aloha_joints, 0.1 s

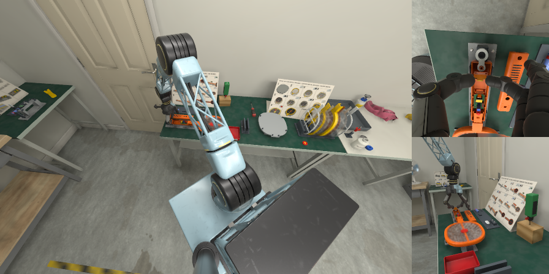R joints 5 52 4 91 -5 38 41, 790 -22 65, -2 1 -100, 77 -63 -2, 18, tips 0 -22 158, 30 95 176, 0 19 160, -30 94 177. Torso joints 572. Camera 0 164 912, 47 -32 -82, -55 -83 0
[0.087, 0.915, 0.077, 1.580, -0.082, 0.666, 0.711, 0.12, 0.000, -0.022, 0.158, 0.030, 0.095, 0.176, 0.000, 0.019, 0.160, -0.030, 0.094, 0.177, 0.572]

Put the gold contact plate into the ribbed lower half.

[0.091, 0.919, 0.076, 1.579, -0.083, 0.662, 0.706, 0.02, 0.000, -0.017, 0.156, 0.030, 0.095, 0.176, 0.000, 0.013, 0.156, -0.030, 0.094, 0.177, 0.572]
